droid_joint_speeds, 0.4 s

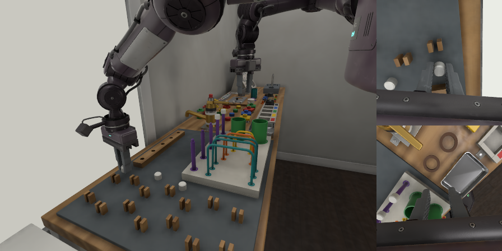R joints 132 65 -132 120 -79 12 5, 406 -306 189, 1 0 -100, -70 -71 0, 30. L joints 89 3 -130 36 -62 30 26, 648 149 37, 1 0 -100, 97 -26 1, 19. Torso joints 736. Base. Camera 249 496 327, 44 -83 -33, -89 -45 -5

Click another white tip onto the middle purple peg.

[0.00, 0.00, 0.00, 0.00, 0.00, 0.00, -0.01, 0.73, 0.31, 0.26, 0.43, 0.91, -0.24, -0.44, 0.41, 1.00, 0.000, 0.000, 0.000, 0.000]
